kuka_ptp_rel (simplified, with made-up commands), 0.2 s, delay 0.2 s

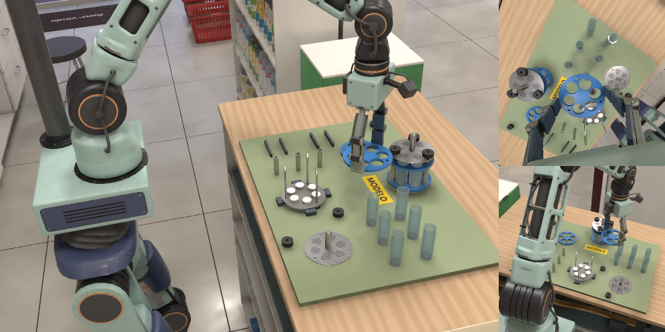R joints -5 32 -23 93 14 56 20, 545 -106 178, 1 0 -100, -68 -73 0, 98. Torso joints 438. Base. Camera 148 -1032 832, 13 82 -56, 98 -20 -7

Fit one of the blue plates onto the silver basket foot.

PTP_REL {A1 -4.85, A2 -3.44, A3 -1.46, A4 8.20, A5 -0.23, A6 -4.64, A7 8.85}
GRIP(88.9)
